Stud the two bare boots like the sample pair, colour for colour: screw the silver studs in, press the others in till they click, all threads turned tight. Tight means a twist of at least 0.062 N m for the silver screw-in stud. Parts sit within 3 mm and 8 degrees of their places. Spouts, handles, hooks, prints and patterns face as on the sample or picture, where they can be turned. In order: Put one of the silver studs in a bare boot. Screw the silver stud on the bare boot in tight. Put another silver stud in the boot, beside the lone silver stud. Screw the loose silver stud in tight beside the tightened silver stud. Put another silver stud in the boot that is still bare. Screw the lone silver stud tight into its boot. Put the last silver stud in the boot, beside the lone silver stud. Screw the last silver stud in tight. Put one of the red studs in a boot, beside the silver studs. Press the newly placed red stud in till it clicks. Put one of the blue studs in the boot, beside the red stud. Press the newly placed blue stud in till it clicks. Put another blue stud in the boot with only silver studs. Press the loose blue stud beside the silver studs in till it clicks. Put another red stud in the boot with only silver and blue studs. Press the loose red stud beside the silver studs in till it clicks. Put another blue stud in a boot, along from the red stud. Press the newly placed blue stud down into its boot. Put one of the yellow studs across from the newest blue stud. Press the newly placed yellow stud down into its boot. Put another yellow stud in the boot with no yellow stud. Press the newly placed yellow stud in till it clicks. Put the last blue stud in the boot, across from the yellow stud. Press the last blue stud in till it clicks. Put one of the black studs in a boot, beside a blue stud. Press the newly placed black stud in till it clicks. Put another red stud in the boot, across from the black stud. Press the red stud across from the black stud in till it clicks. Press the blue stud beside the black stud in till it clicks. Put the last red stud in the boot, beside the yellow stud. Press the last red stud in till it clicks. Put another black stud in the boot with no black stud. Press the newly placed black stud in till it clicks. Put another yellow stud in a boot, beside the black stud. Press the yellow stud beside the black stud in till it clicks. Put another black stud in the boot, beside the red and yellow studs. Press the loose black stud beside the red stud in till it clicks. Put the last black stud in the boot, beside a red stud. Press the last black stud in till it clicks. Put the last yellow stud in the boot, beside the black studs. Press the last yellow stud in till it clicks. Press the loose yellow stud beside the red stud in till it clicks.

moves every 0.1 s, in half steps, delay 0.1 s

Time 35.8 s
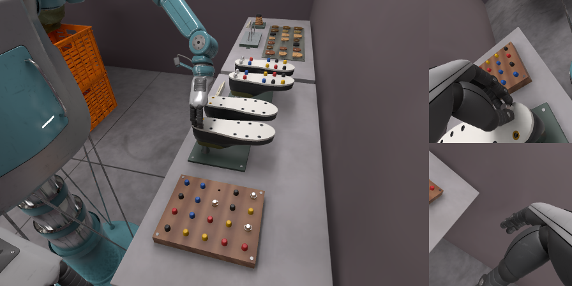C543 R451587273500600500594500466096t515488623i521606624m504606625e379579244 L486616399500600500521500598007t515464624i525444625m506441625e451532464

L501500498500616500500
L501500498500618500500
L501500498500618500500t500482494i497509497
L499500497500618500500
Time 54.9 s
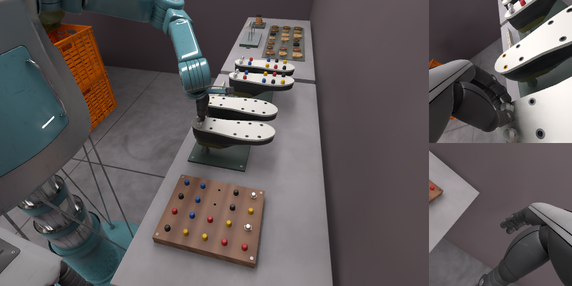C543 R451587273500600500594500466096t515488623i521606624m504606625e379579244 L488616407500600500504500400009t515466624i524441625m506443625e463548444

L502500501498610499500i498510497e474466552
L502500501500614500500
L503500499500614500500
L501500498500616500500
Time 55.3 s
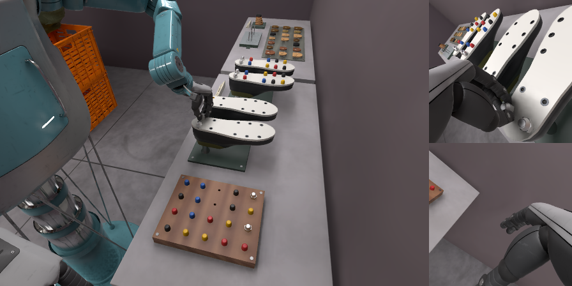C543 R451587273500600500594500466096t515488623i521606624m504606625e379579244 L488616407500600500434500425009t515466624i524441625m506443625e458542455

L500500500500616500500
L500502500500616500500
L500502500500614500500
L500500500500596500500
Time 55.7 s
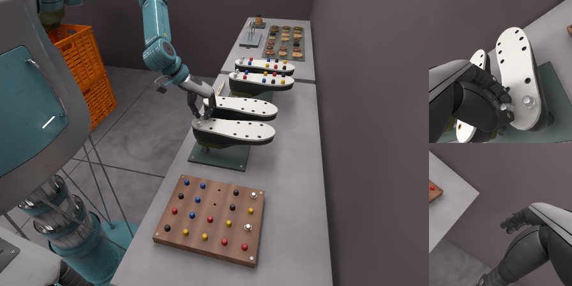C543 R451587273500600500594500466096t515488623i521606624m504606625e379579244 L489616408500600500400500499009t514466624i524441625m506443625e443534469

L498502499499576502500
L498502499499564502500
L498502499499560502500
L498502499500554500500
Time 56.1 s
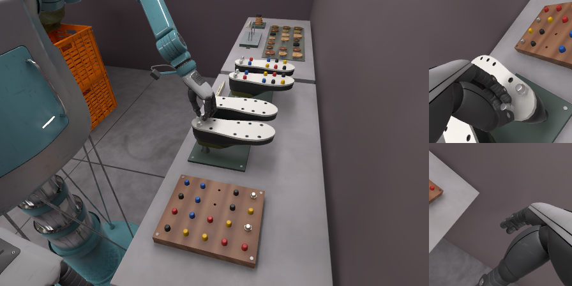C543 R451587273500600500594500466096t515488623i521606624m504606625e379579244 L489616408500600500417500556009t514465624i524441625m506443625e436530474

L498502499500550500500
L500502500500550500500
L500502500500550500500
L500502500502552501500
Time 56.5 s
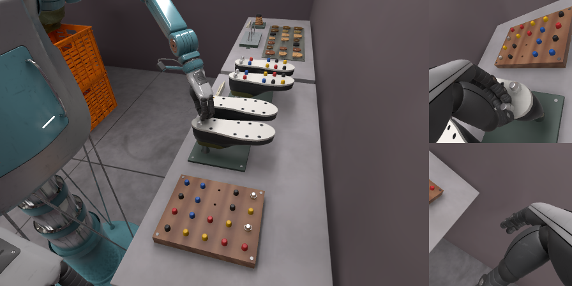C543 R451587273500600500594500466096t515488623i521606624m504606625e379579244 L489616408500600500444500583009t514465624i524441625m506443625e436530474

L500502500502560501500
L500500500500566500500e534504479
L500500500500572500500
L500502500500588500500
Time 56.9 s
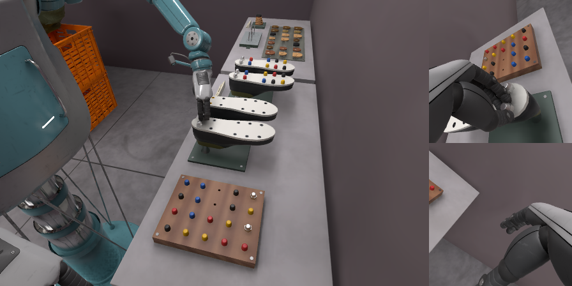C543 R451587273500600500594500466096t515488623i521606624m504606625e379579244 L489616408500600500482500598009t514465624i524441625m506443625e441531471

L500502500500604500500
L500502500500614500500e571518436
L498502499500618500500t504482494i498510496m499508496
L498500499503618499500
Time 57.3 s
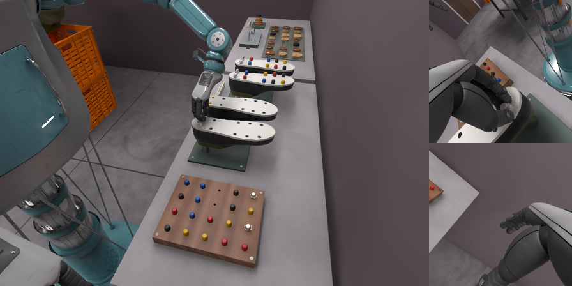C543 R451587273500600500594500466096t515488623i521606624m504606625e379579244 L489617407500600499551501586008t515465624i524441625m506443625e453535461

L498500499503618499500e555508427
L500500500501616498500
L500500500501616498500e540496438
L499500502501618498500
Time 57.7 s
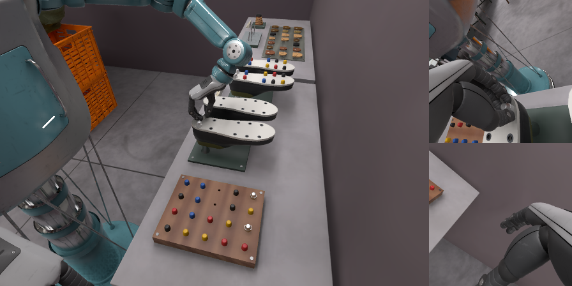C543 R451587273500600500594500466096t515488623i521606624m504606625e379579244 L489617407500600499598500519008t516466624i524441625m506444625e465537447

L499500502503616499500
L500500500503604499500
L502500501500586500500e509488482
L502500501500552500500
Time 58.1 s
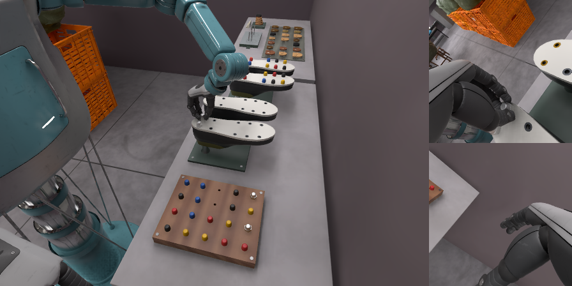C543 R451587273500600500594500466096t515488623i521606624m504606625e379579244 L489617407500600500581500441008t516466624i524441625m505444625e470536438

Lt501482494i498511496
L502500501500502500500
hold
hold
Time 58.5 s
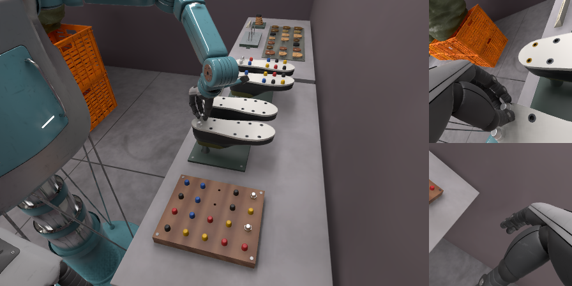C543 R451587273500600500594500466096t515488623i521606624m504606625e379579244 L489617407500600500564500423008t516466624i524441625m505444625e471534437

Lt501491497i499505498m500503499
Lt501500500i499500500m500501500
Lt500501500i500499500m500499500
Lt500501500i500499500m500498500
Lt500502500i500498500
Lt500502500i500497500m500497500
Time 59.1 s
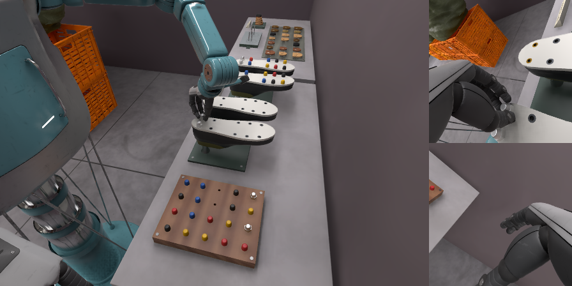C543 R451587273500600500594500466096t515488623i521606624m504606625e379579244 L489616407500600500565500424013t515468625i524439625m505442625e471534437

Lt500503500i500497500m500497500
Li500499500m500497500
hold
Lm500498500
L500498500500480500500
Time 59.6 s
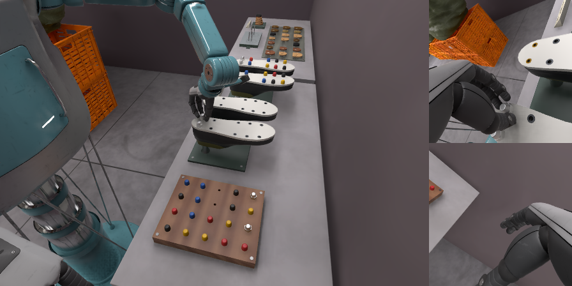C543 R451587273500600500594500466096t515488623i521606624m504606625e379579244 L489617407500600500565500424019t515471625i524436625m505438625e471534437

L500494500500446500500m501498500
L500492500500416500500
L499496502500396500500e484504530
L499498502500386500500
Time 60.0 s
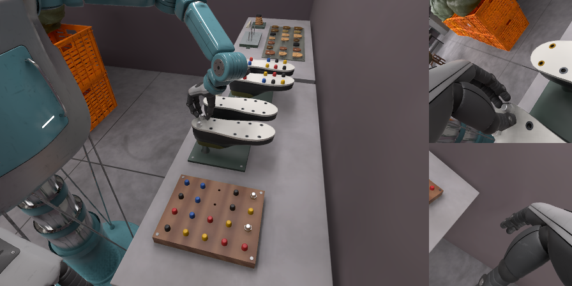C543 R451587273500600500594500466096t515488623i521606624m504606625e379579244 L489615407500600500587500450019t515471625i524437625m506436625e470535439

L500500500498382499500t500499500
L500500500498382499500e463498562
L499500502500384500500
L499500502500384500500
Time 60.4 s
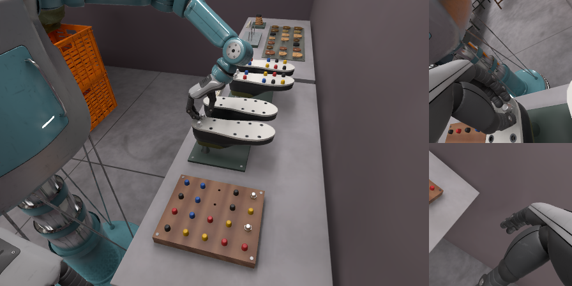C543 R451587273500600500594500466096t515488623i521606624m504606625e379579244 L489615407500600500595500532019t515470625i524437625m506436625e464536449

L499500502498384499500
L498500499498382499500
L498500499498382499500
L498500499498396499500
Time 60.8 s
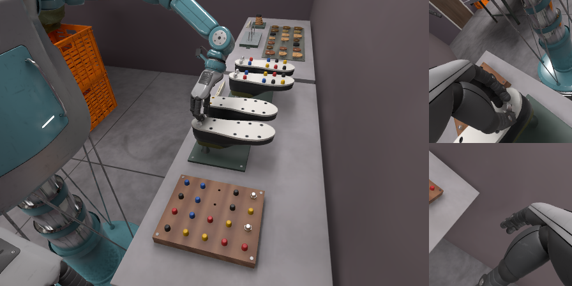C543 R451587273500600500594500466096t515488623i521606624m504606625e379579244 L489615408500600501528499596019t515470625i524437625m506436625e447533467

L498500499498416499500
L498500499500430500500
L497500501500436500500
L498500499500442500500
